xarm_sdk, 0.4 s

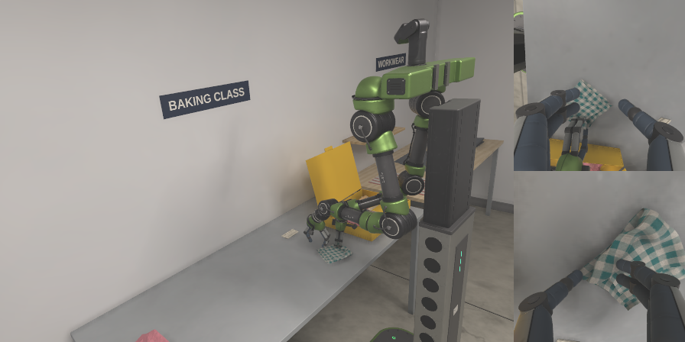R 417 -10 32, 10 10 -99, -54 84 3, 47, tips 0 -33 146, 12 32 146, -12 31 146. L 399 186 137, 10 -14 -98, 96 27 6, 54, tips 0 36 145, 12 -36 147, -12 -35 146. Base. Camera -569 1332 1040, 73 -61 -32, -66 -74 -10
right.set_servo_cartesian([417.5, -10.0, 32.2, 178.1, 8.1, -147.8])
right.set_gripper_position(318)
right.move_thumb(0.0, -32.6, 145.6)
right.move_index(11.5, 31.9, 146.2)
right.move_middle(-11.5, 31.3, 146.3)
left.set_servo_cartesian([398.8, 185.7, 137.4, 176.8, 9.5, 105.4])
left.set_gripper_position(367)
left.move_thumb(0.0, 36.2, 145.4)
left.move_index(11.5, -35.5, 146.5)
left.move_middle(-11.5, -35.3, 146.4)
base.move(0.0, 0.0, 0.0)

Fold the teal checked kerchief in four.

right.set_servo_cartesian([417.8, -10.0, 28.9, 178.1, 8.2, -147.8])
right.set_gripper_position(283)
right.move_thumb(0.0, -28.6, 145.6)
right.move_index(11.5, 27.9, 146.2)
right.move_middle(-11.5, 27.3, 146.3)
left.set_gripper_position(371)
left.move_index(11.5, -36.0, 146.4)
left.move_middle(-11.5, -35.8, 146.2)
base.move(0.1, -0.2, 0.0)
